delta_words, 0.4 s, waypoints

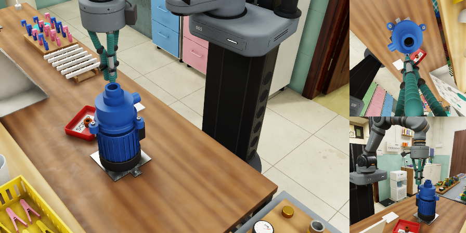R -151 504 757, 0 100 -1, -58 -1 -81, 4. Base. Camera 732, 1 64 77, 100 -1 0

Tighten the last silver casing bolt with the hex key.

R left 1 down 3 ccw 48 tipleft 1 close 4 B500500500
